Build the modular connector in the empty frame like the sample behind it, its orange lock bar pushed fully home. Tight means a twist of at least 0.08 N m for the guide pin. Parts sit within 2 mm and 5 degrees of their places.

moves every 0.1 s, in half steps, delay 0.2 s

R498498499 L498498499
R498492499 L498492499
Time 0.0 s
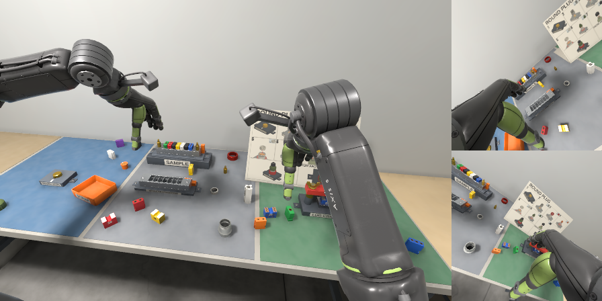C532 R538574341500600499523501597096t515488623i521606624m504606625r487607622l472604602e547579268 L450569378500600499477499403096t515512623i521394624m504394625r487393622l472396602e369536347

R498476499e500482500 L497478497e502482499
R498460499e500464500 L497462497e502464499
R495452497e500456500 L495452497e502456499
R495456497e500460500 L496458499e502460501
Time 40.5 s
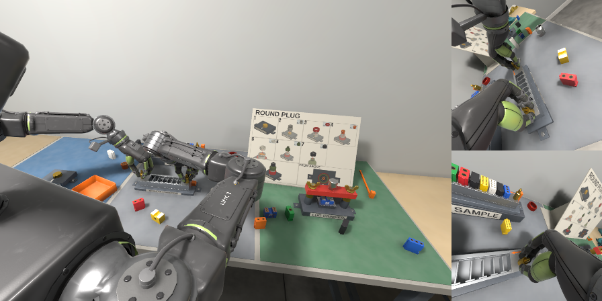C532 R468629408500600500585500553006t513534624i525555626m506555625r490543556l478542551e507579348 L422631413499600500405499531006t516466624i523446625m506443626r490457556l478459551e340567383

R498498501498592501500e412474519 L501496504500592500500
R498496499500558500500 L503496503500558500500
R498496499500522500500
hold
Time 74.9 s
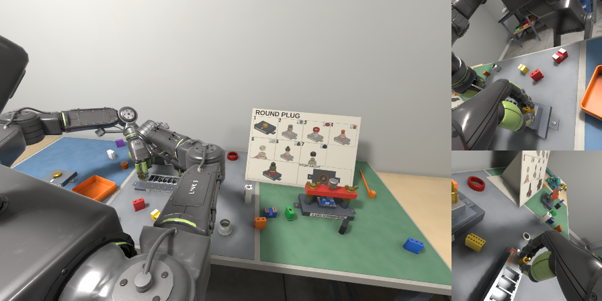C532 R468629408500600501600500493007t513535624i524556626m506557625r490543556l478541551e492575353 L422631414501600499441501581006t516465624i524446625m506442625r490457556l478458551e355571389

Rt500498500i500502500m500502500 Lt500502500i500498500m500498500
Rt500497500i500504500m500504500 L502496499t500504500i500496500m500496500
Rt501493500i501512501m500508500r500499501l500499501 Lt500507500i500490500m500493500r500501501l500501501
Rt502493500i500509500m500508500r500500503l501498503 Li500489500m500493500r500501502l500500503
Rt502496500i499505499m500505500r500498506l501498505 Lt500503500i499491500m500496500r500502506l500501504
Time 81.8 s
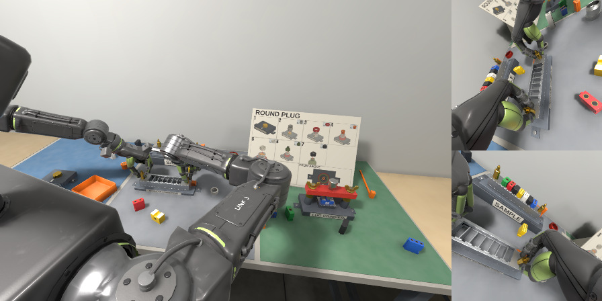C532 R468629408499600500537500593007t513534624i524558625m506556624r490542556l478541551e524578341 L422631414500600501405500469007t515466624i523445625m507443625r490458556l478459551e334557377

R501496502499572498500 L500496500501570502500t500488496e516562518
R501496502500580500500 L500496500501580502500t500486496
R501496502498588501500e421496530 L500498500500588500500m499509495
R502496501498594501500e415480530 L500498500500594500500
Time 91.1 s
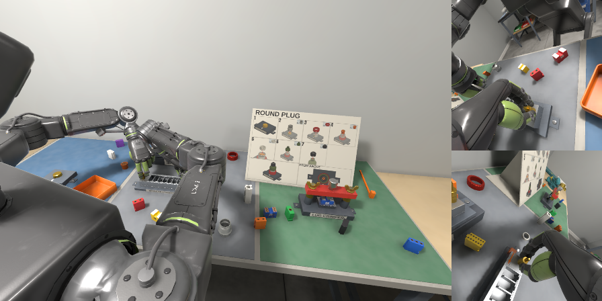C532 R468629408500600500600500492009t514534625i524558625m508558626r490543556l478541551e492576352 L422631414501600500442501581006t520465624i524441626m504446625r490457556l478458551e354575389

Rt501493500i500508500m500508500r500499504l501498502 Lt497507500i500493500m501489501r500502503l500501501
Rt501495500i500507500m499506500l501498505 Lt496507500i500495500m502489501r500502506l501502505
Rt501498500i500504500r500497504l501498505 Lt497504500m502494501r500501505l500501504
Rr500499505 Lt498501500m501499500r500500503l501502504
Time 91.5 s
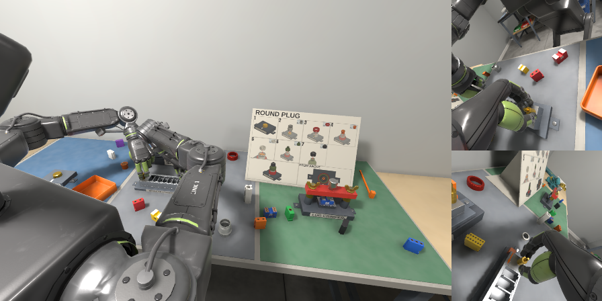C532 R468629408500600500600500492023t514527625i524565625m508566626r490542559l479540553e491576352 L422630413501600500442501581022t517472625i524434626m505435625r490459558l478459553e354575389

Rm499500500r500499505l500500502 Lt499499500r500500502l501502503
Rr500500504l500500502 Lr500500502l501501503
R501496498 L499496498r500500502
R502496499502496499500r500500501l500500502 L498496501500496500500r500500502
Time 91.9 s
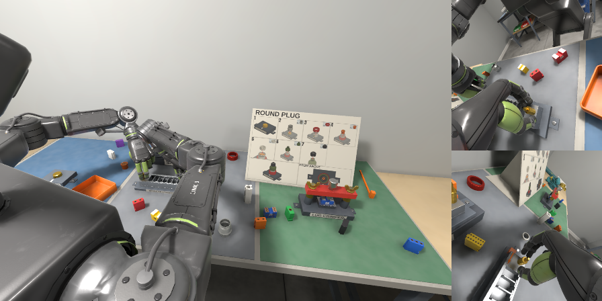C532 R468629408500600500600500492024t514527624i524566625m506567626r490540565l479539557e491576352 L422631414500600500442500581023t516472625i524434626m506434625r490459563l479462557e354575389

R500496500502464499500e527486498 L500498500500466500500r500500502l500500501
R502498499500430500500 L501498498500428500500r500500502l500500501
R503498495500412500500 L501496496500412500500l500500501e429490467
R501496496501408502500 L501496496500408500500
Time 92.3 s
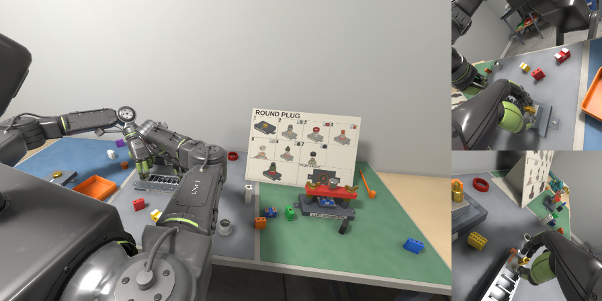C532 R468629409500600500599500511024t515527624i524566625m506567626r490540566l478539559e498574352 L422631414500600500428500569023t516472625i524434626m506434625r490459565l479461559e348575386

R501496498501412502500 L501496498502412499500
R501498498500418500500e566484476 L501498498501416498500
R501498498500422500500 L501498498499420498500
R501498498500426500500 L501498498499426498500
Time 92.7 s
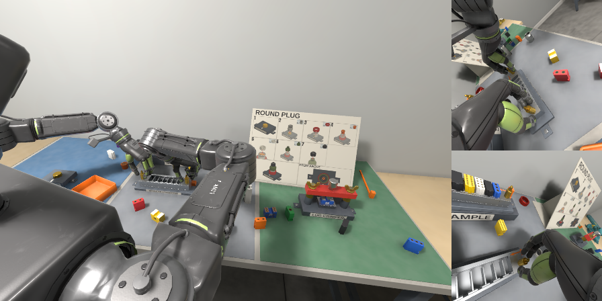C532 R468629409500600500564500576024t515527624i524566625m506567626r490540566l478539559e515570347 L422631414500600501400500501023t516472625i524434626m506434625r490459566l478461559e334572379

R501498498502436501500 L501498498499434498500
R501498498502464501500 L503496497499462498500e495488497
R501498498500488500500e509492495 L501496498500486500500
hold
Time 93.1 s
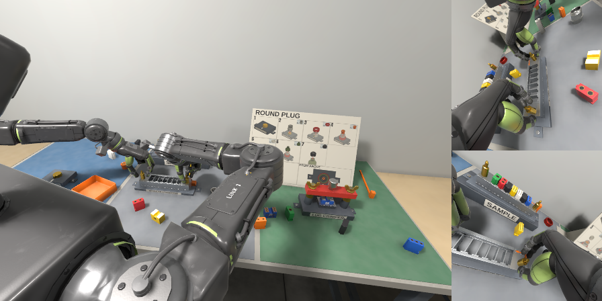C532 R468629408500600500527500596024t515527624i524566625m506567626r490540566l478539559e525569341 L422631414500600500409500459023t516472625i524434626m506434625r490459566l478461559e331570376

hold
hold
hold
R503500497
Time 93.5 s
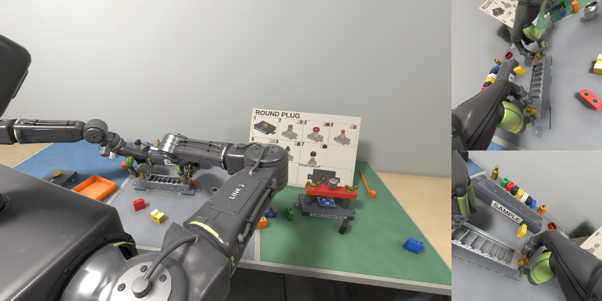C532 R468629409500600500525500597024t515527624i524566625m506567626r490540566l478539559e525568341 L422630414500600500410500456023t516472625i524434626m506434625r490459566l478461559e331569376

R502500499
L501498498
hold
hold
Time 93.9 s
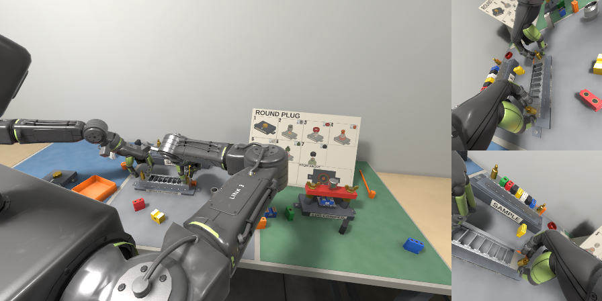C532 R468629409500600500525500597024t515527624i524566625m506567626r490540566l478539559e525568341 L422630414500600500410500457023t516472625i524434626m506434625r490459566l478461559e331569376

R500498494t500506500i500496500m500494500 Lt499494500i500506500m500505500
L501498496
R501500496i500496500m500494499 Li500507500m500505500
Rt500505500i500495500m500494499 Lt500495500i500507500m500506500
Rt501500500m500494500 Lt500495500i500507500m500505500
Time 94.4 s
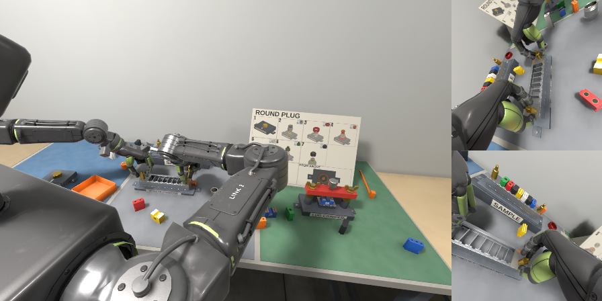C532 R468629408500600500525500597015t515532625i524563625m506561626r490540566l478539559e525569341 L422630414500600500410500457014t515467625i524439626m506438626r490459566l478461559e331569376

Rt500499500i500495500m501500500 Lt500499500i499501499m500506500
Ri500495500 Lt501494498i499505498m500502499
Ri500495500m500501499 Lt502484494i498510496m500506496r500500498l501499498
Rt500503500i500499500m500499500 Lt503475490i497514495m499510494r500500497
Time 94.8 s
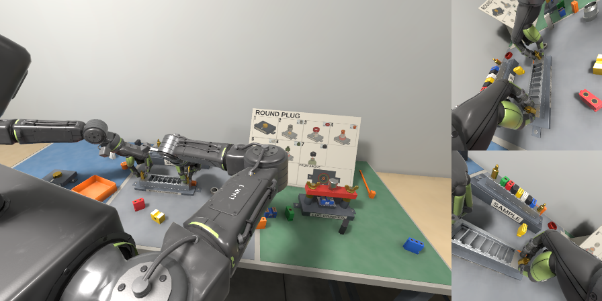C532 R468629408500600500525500597012t515531625i524557626m507559626r490540566l478539559e525569341 L422630414500600500410500457009t514467625i524442626m506443626r490459566l478461559e331569376

Rt501510497i499497498m499495498r500500499 L501498498500502500500t502480493i497511496m499508496l501500497
R501496496500510500500t501514496i499495498m499493498r500500497l501500497 L501498498500510500500i497511496r500500497l501500497
R501496498500522500500t501515495i498493497m499492497 L501498498500522500500r500500497
R500496500500542500500t501515495i498492497m500491496r500500497 L499498498501542502500l500500498
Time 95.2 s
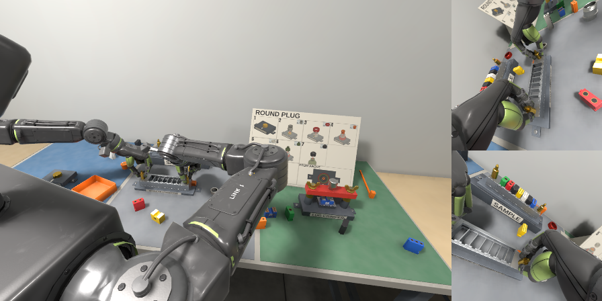C532 R468629408500600500528500596008t515534624i524556625m506559625r490540565l478539559e524569342 L422631414500600500409500460006t514464624i524443626m506444625r490459562l479461556e331569376

R501496498501560502500t502517494i498492497m500491496r500500497l501501498 L499498498501560502500r500499497l500500498
R501496498500568500500l501501498 L501498498500568500500t501481493i497513496l500500498
R501496498500568500500t505519494i498492497m499489495r500500497l500501498e439502527 L501498496502568499500t500479491i496515494m500508496r500499497l500499498
R501496496500568500500t506521492i498492496m499487494l500500498 L501496496502570499500t498481492m500506497r500499497l500499498
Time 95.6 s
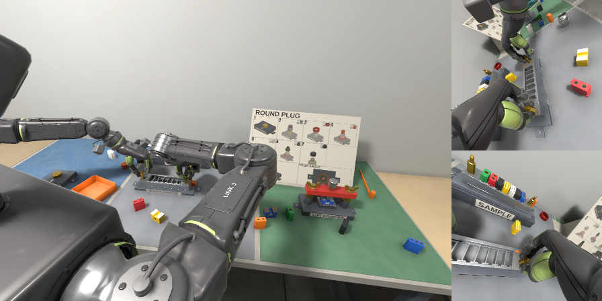C532 R468629409500600500563500577006t512535624i523554625m506559625r490540561l479540555e515571346 L422631414500600500400500498005t518463624i525441626m505445624r490459559l479461554e334571378

R503496495500568500500t508523491i498492496m499486493r500501497l500500498 L501496496501570502500t495484494i497515494m501504498e552508532
R503496495500568500500t509524490i498491496m499484492l500501498 L503496495501570502500t494483493i497518493m501505497r500499498l500499499
R502496493500570500500t511524491r500501498 L500496494502570501500t493480492i497519493
R502496493499570498500r500501498l500501499 L500496492502570499500t492477490i495520492m500505497l500499499
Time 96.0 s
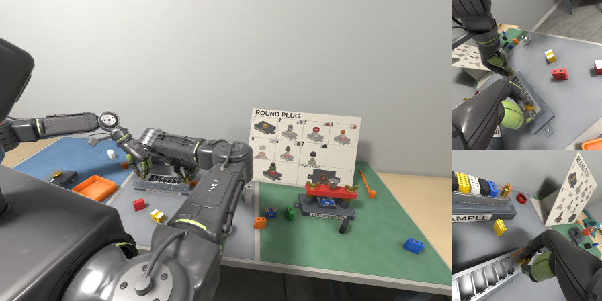C532 R468630409499600500593501536005t509536623i523552624m506559626r490541558l479540553e503572351 L422631415500600500412500548003t521462624i525440627m506447624r490458556l478459552e344573384

R502496493499564498500t513523491i498493497l500501499 L498496492501566502500
R501496491500540500500 L498496492501542502500t492478490m500504498e541494517
Rt513523490m499483491r499502499 Lt491479490e519494509
hold
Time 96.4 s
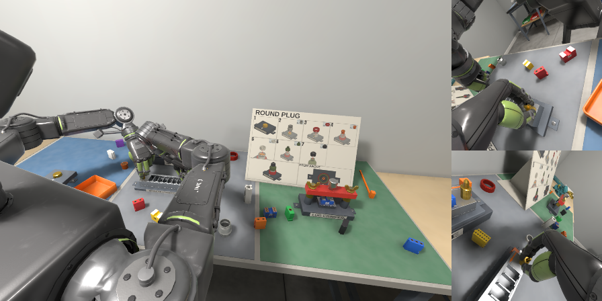C532 R468630409500600500600500495004t509537623i524551624m506560626r490542556l478542551e492575352 L422631415501600500439501580001t521461624i524440627m505449623r490457556l478458551e354574389

Lt489479490i496521491m501501498
Rt510517494i498494497m502488494 Lt496485494i498516494m500501499
Rt503505499i499498499m502496499r500499500 Lt497495498i500506498
Rt500498500i500501500m501502500 Lt500501500i500499500m500499500
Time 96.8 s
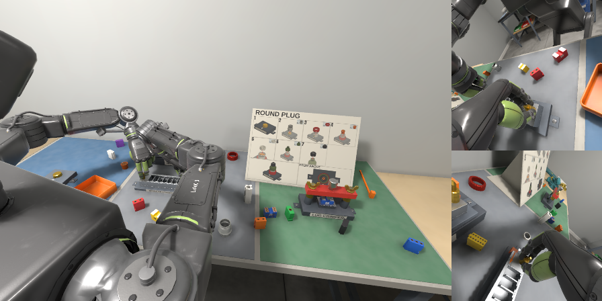C532 R467630409500600500600500493002t511538623i524552624m503557625r490543556l478542551e491576352 L422631415501600500442501581001t521461623i523439627m505449623r490457556l478458551e354574389

Rt500497500i500503500m500504500 Lt499503500i499496500m500497500
Rt500495500i500505500m499505500 Lt499505500i500495500m500494500
Rt502492500i500511500m501509500r500499504l501498502 Lt496510501i499493499m501485502r500500503l500501504
Rt504493500i500512500m502505500l500499502 Lt494510501i500496499m501483503r500501503l500501503
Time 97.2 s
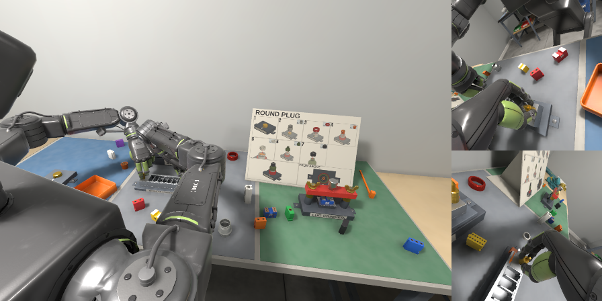C532 R468629409500600500600500492010t510534623i525556624m503561625r490542556l478542551e491575352 L422631415501600500442501581007t522464624i524436627m505448623r490457556l478458551e354574389

Rt504496501i498510501r500499507l501498506 Lt495505500i500499499m501484502r500502507l501502506
Ri499503501m502499500l500499504 L500498500t497501500m501496501r500501504l500500503
Ri499499501r500499504 Li500502500m501502500l500500503
Rr500500502l500500502 Lt499500500r500500502l500500502
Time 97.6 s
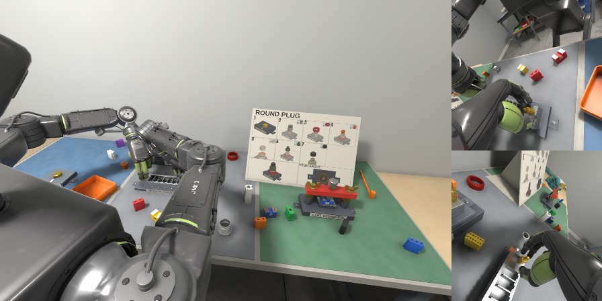C532 R467629408500600500600500493025t514528624i524568625m505566625r490541562l479540555e491576352 L422630413501600500442500581026t516472624i524433626m506430625r490459561l478460555e354574389

R504498499r500500502
R504496499500494500500r500500502 L501496498500494500500m500501500r500500502
R502496499500462500500l501500502 L501496498500462500500r500500502l501500501
R501496498500428500500 L501498498500426500500
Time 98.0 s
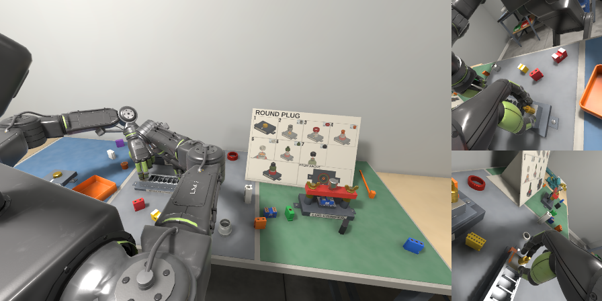C532 R468629409500600500600500493023t514528624i524566626m506566625r490541565l478539558e492575352 L422631414500600500441500581023t515472624i524434626m506434625r490459564l478460558e354574389

R501496498502410499500e577478485 L499498496500410500500e427492466
R501496498502408501500 L501496496500408500500r500501501l500501501
R501496496501414502500 L503496497499412498500
R503498497500416500500e568482475 L503498497499414498500
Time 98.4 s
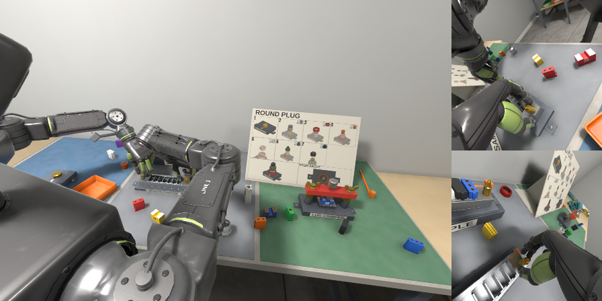C532 R468629409500600500585500553023t514528624i524566626m506566625r490540566l479539560e507572349 L422630414499600500405499531023t515472624i524434626m506434625r490459565l479461559e340573382

R501498498500422500500 L501498496500422500500
R501498498500426500500 L501496498500426500500
R501498498500440500500 L501498498499438498500e487484491
R501498498501466502500 L501498498501464498500
